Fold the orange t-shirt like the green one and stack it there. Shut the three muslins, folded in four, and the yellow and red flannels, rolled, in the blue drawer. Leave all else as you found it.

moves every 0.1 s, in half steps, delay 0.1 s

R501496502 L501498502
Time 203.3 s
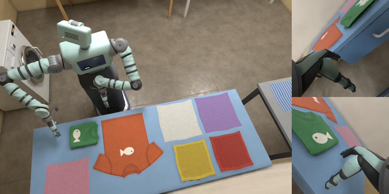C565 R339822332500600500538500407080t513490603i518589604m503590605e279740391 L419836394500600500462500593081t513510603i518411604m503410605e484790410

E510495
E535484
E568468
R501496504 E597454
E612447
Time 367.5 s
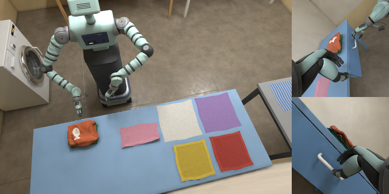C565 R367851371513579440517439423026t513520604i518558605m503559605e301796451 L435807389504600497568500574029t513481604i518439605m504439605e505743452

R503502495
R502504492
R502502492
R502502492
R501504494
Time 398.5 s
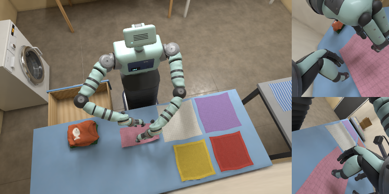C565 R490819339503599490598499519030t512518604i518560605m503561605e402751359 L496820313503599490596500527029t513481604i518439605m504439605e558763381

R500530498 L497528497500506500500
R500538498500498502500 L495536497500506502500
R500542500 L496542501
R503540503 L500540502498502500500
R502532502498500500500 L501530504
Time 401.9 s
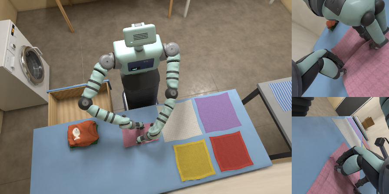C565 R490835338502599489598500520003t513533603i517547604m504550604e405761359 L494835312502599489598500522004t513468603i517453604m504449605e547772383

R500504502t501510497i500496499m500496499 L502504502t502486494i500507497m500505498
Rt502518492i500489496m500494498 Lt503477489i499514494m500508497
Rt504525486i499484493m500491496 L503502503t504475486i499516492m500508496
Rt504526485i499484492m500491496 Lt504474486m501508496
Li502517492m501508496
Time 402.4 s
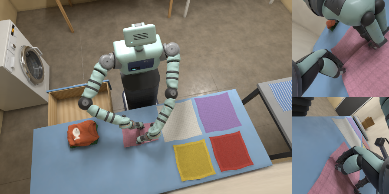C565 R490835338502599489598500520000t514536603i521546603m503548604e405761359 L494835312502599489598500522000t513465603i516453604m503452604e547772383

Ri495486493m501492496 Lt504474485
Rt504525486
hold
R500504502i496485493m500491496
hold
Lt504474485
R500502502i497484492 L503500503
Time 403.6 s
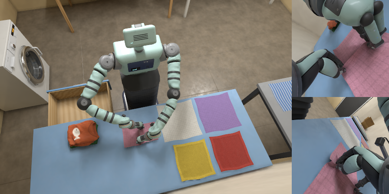C565 R490828338502599490598500520000t511538602i517546604m502547604e403755359 L495828312503599490598500522000t513465603i517453604m504453604e554768381

R508430510m502490496 L510430510m500508496
R510432510i500482491 L513432513t503473485i498518491
R513436513498500502500t506525485 L515434516498498500500e540460497
R518438519496502501500t506526485 L518436521496496499500
R521438525496502499500e511458496 L521438525496496499500
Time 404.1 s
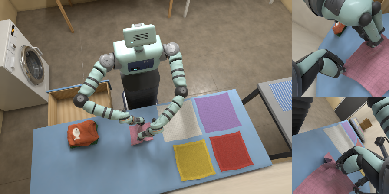C565 R493810341502599488598501520000t511538602i517545604m505547605e403744359 L498809315503599488597499523000t513465603i517453604m503453603e566757381

R526442531 L526442529i500519491
R530446531 L532446530500498500500
R536454533500500500500m499489494 L538454533
R541460536 L543460537
R544468539 L547466537m501508497
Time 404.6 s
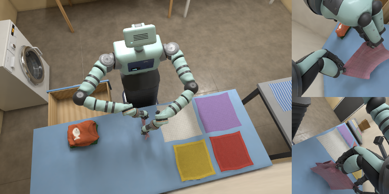C565 R501796348502599486598501519000t511538602i517546604m503547605e408735357 L506795323504599486597500525000t513465603i517453604m503453603e581748385

R544472539 L547472537
R538480533 L540480532
R527488525 L530486523i500519491m500509496
R513494513 L513492513500500500500
L503498505t504472485
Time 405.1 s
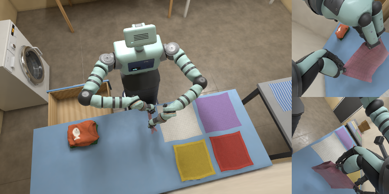C565 R511790356502599486598501519000t511538602i517546604m502546604e416731355 L516790331504599486597500525000t513465603i517453604m503454604e591746390

Li500520490
hold
Lt504471484
Lm501509496
hold
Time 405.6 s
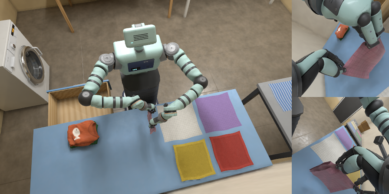C565 R510791356502599487598500519000t511538602i517546604m502546604e416731355 L516790331504599487597500525000t513465603i517453605m503454604e591746390

R499498504 Li499521490
hold
hold
Lt504470483m502510495
Li498521489
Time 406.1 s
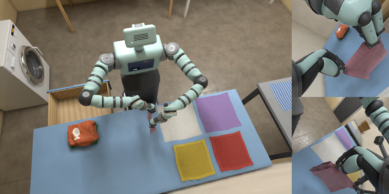C565 R510791356502599487598500519000t511538602i517546604m502546604e416731355 L516790331504599487597500525000t514465604i518454605m503456604e591746390

hold
hold
hold
hold
hold
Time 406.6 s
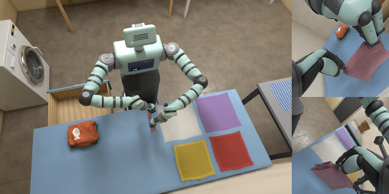C565 R510791356502599487598500519000t511538602i517546604m502546604e416731355 L516790331504599487597500525000t515465604i518453605m505457603e591746390

hold
hold
hold
hold
hold
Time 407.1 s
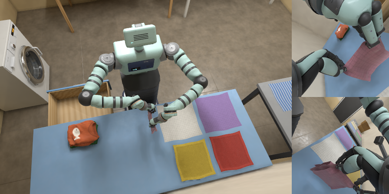C565 R510791356502599487598500519000t511538602i517546604m502546604e416731355 L516790331504599487597500525000t515465604i518453605m505457603e591746390

hold
hold
hold
hold
B494499500
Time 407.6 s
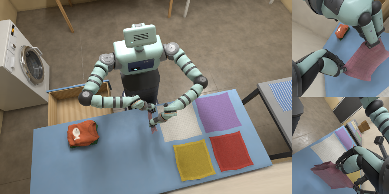C565 R510791356502599487598500519000t511538602i517546604m502546604e416731355 L516790331504599487597500525000t515465604i518453605m505457603e591746390

B484498500
B472496500
B461494500
L495490513 B451492500
B444491499
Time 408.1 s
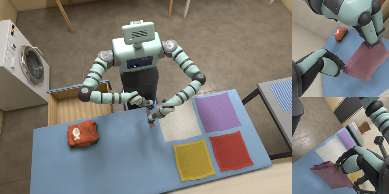C565 R506791369502599487598501519000t511538602i517546604m502546604e409731371 L512790344504599487597500525000t515465604i518453605m505457603e585745407

B440491499
B438491500
B438491500
B441491499
B447492499
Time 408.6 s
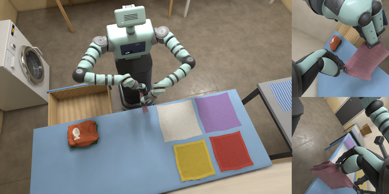C565 R493791401502599487598500519000t511538602i517546604m502546604e397732403 L499790375504599487597500525000t515465604i518453605m505457603e572746438

B454493500
B464494500
B476496500
B488498500
B496496500
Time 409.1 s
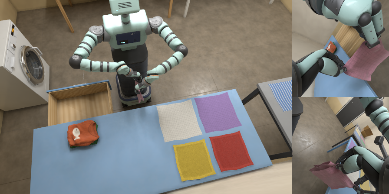C565 R484790421502599486598500519000t511538602i517546604m502546604e390732419 L490790395504599486597500525000t515465604i518453605m505457603e565746454

B498486500
B496472500
B493460500
B491450500
B489444500
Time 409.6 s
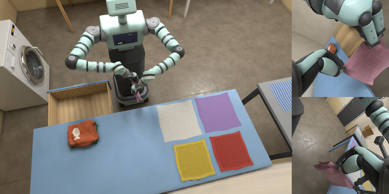C565 R472791419502599487598501519000t511538602i517546604m502546604e372731419 L478790393503599487597500525000t515465604i518453605m505457603e548746453

B489441500
B490442500
B491447500
R506498501 B492455499
B494466499
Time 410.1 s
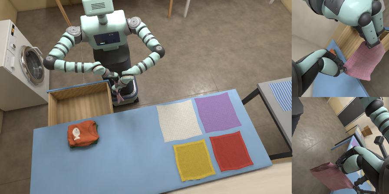C565 R439791418502599487598500519000t511538602i517546604m502546604e343732417 L445790392504599487597499525000t515465604i518453605m505457603e518746452

B496479500
B498491500
B500492500
B500483500
B500471501
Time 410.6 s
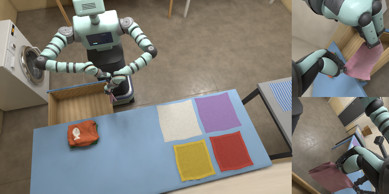C565 R431791418501599486598501519000t511538602i517546604m502546604e334731416 L437790392503599486597501525000t515465604i518453605m505457603e509746451

B501460500
B501450500
B500443500
B500438500
B501437500
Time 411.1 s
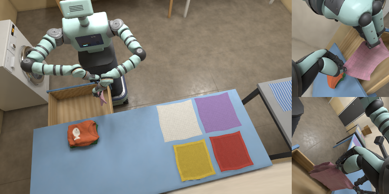C565 R404791411502599487598500519000t511538602i517546604m502546604e306731410 L410790385504599487597500525000t515465604i518453605m505457603e481746444

B501437500
B501439500
B501444500
B500451500
B500460500
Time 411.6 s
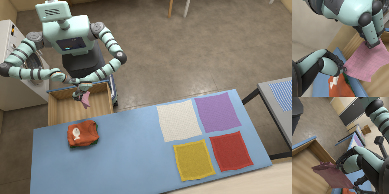C565 R372791403502599487598500519000t511538602i517546604m502546604e276731402 L378790378504599487597499525000t515465604i518453605m505457603e451746437

B500470500
B500482500
hold
hold
hold
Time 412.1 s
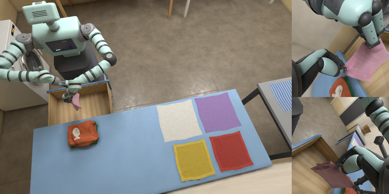C565 R361791401502599487598500519000t511538602i517546604m502546604e268731400 L367790375504599487597500525000t515465604i518453605m505457603e442746435

hold
hold
hold
hold
hold
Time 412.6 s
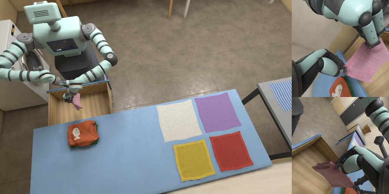C565 R361791401502599487598500519000t511538602i517546604m502546604e267731400 L367790375504599487597500525000t515465604i518453605m505457603e442746435

hold
hold
hold
hold
E500503
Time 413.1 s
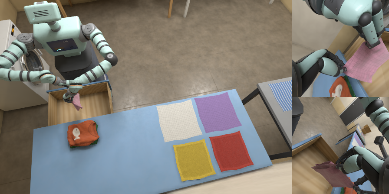C565 R362791401502599487598501519000t511538602i517546604m502546604e267731400 L368790375504599487597500525000t515465604i518453605m505457603e442746435

E500517
E500535
E500543
E500532
hold
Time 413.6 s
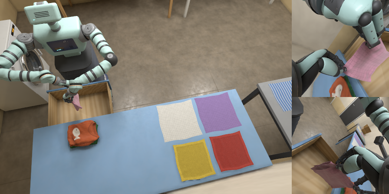C565 R362791401502599487598500519000t511538602i517546604m502546604e267731400 L368790375504599487597500525000t515465604i518453605m505457603e442746435

hold
hold
hold
hold
hold
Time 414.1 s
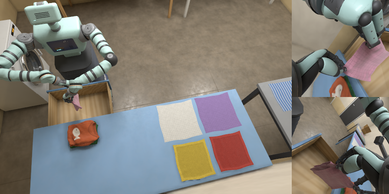C565 R362791401502599487598500519000t511538602i517546604m502546604e267731400 L368790375504599487597500525000t515465604i518453605m505457603e442746435

hold
hold
hold
hold
hold
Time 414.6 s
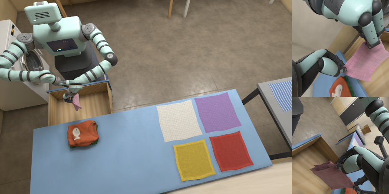C565 R362791401502599487598500519000t511538602i517546604m502546604e267731400 L368790375504599487597500525000t515465604i518453605m505457603e442746435

hold
hold
hold
hold
hold
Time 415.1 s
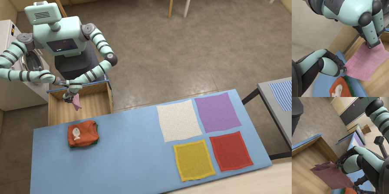C565 R362791401502599487598500519000t511538602i517546604m502546604e267731400 L368790375504599487597500525000t515465604i518453605m505457603e442746435

hold
R507500506 L507500506
R517502508 L517502508
R526504510 L526504510
R534508514 L534508514
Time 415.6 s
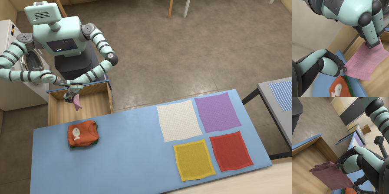C565 R364791402502599487598500519000t511538602i517546604m502546604e271732399 L370791376504599486597500525000t515465604i518453605m505457603e445747437

R542512516500498500500 L542512516498498500500
R549514517 L547516517
R551518520 L551518520
R549520519 L551520520500498500500
R549522519498498498500 L549524517498498500500
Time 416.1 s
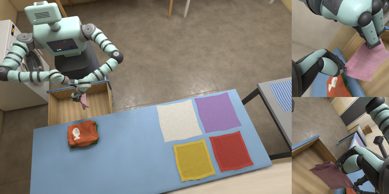C565 R377796406502599487598501520000t511538602i517546604m502546604e285735397 L383796380504599485596500526000t515465604i518453605m505457603e454750445

R547524519 L547526517
R546526516 L546526516
R544528516 L544528516500498498500
R542532516 L542532516
R540534515 L540534515498498500500
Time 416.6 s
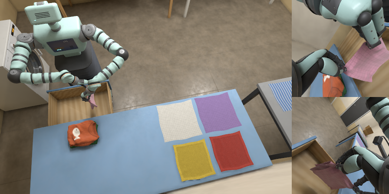C565 R390804410502599487598500521000t511538602i517546604m502546604e299742398 L396804384505599485596500528000t515465604i518453605m505457603e461754454

R538536515500498498500 L538536515
R536538514 L536538514
R530542513 L532542511
R526544512498500500500 L526546510e505520513
R523546509 L521550509
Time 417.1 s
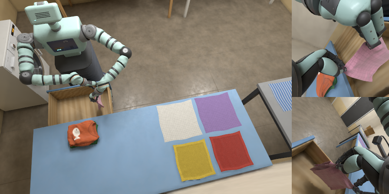C565 R401816413503599487598500522000t511538602i517546604m502546604e309752400 L407816388504599484596500528000t515465604i518453605m505457603e465760460

R517550508 L517550508498498498500
R511552507 L511552505
R505554505 L505554505
R502554502 L503554503500500500500
R500552502 L502552502
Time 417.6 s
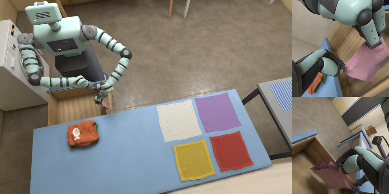C565 R405831415503599487598500522000t511538602i517546604m502546604e314763404 L411831389505598483596500529000t515465604i518453605m505457603e464768462

R500546502 L500546502
R500538502 L500538502
R499526504 L500526502
R498516502e507508506 L498516502
R496508501 L498506502
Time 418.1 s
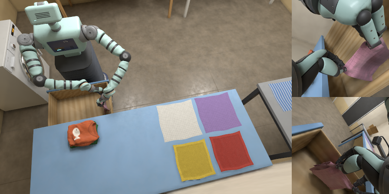C565 R405843415503599487598500522000t511538602i517546604m502546604e315770407 L411843389505599484596500529000t515465604i518453605m505457603e461774462

L498500502
hold
hold
hold
hold
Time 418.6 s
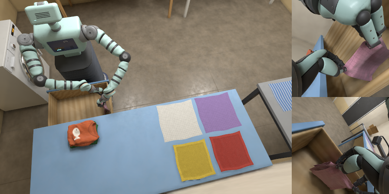C565 R405844415503599486598500522000t511538602i517546604m502546604e315770407 L411844389505598483596500529000t515465604i518453605m505457603e461775462

L496496501
R496496501 L494496501
hold
hold
hold
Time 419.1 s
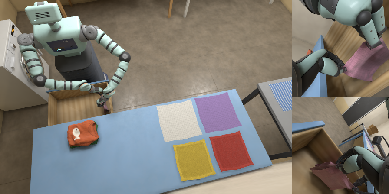C565 R405843415503599486598500522000t511538602i517546604m502546604e315770406 L411843389505598483596500529000t515465604i518453605m505457603e461775462

hold
hold
hold
R491502502 L492502500
R485508501 L486508499
R478516497500498500500 L480516498
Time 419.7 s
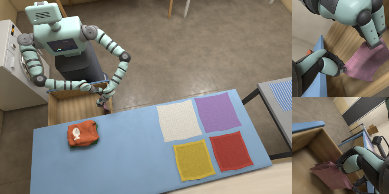C565 R404844415503599486598500522000t511538602i517546604m502546604e314771406 L410844389505599484596500529000t515465604i518453605m505457603e460776461

R474522496 L476522497
R472524496 L472522496
R470522495 L472522496
R470522495 L470522495498502498500
R472524498500500502500 L470522495e476512480
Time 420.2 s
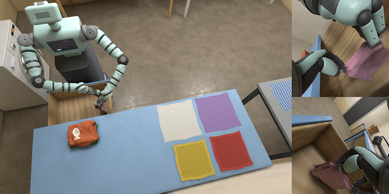C565 R397851413503599486597500522000t511538602i517546604m502546604e308775406 L403851387505599484596500529000t515465604i518453605m505457603e455781458

R472522498 L472522496
R470522495 L472522496
R470524495 L470524495500500498500
R472522498500500502500 L470522495
R472522496 L470520495
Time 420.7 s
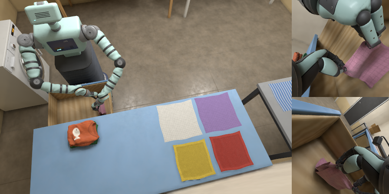C565 R390859411502599486597501522000t511538602i517546604m502546604e303778406 L396858386506598484596498528000t515465604i518453605m505457603e449785454

R472522496 L472522496500498498500
R470522497 L470522495
R470522495500500502500 L470522495
R472522496 L472522496498500498500
R472524498 L472522496
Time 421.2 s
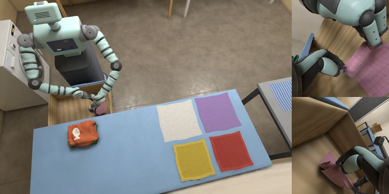C565 R382865409500599486597503523000t511538602i517546604m502546604e299781406 L388866384507598484596497529000t515465604i518453605m505457603e441789450

R470524495 L470520495
R472520496498500502500 L472520496
R484510500 L484512500
R495500503 L493500503
hold
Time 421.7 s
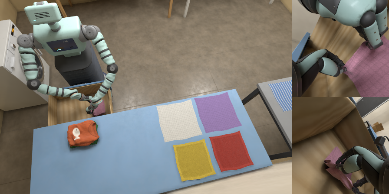C565 R377871408500599485597504523000t511538602i517546604m502546604e295784407 L382871383508598484596497529000t515465604i518453605m505457603e435792449

hold
hold
hold
R496498501 L498498502500500498500
R494502501500502500500 L496502501
R492504500 L492504498
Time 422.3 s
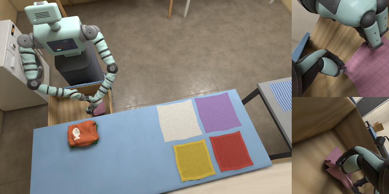C565 R376871408500599485597504522000t511538602i517546604m502546604e295784407 L382871383509598484596496529000t515465604i518453605m505457603e435792448

R490504500 L492504500
R489504502 L492504500
R491506502 L492504500500500498500
R492506500 L490504500
R490504500 L490504500
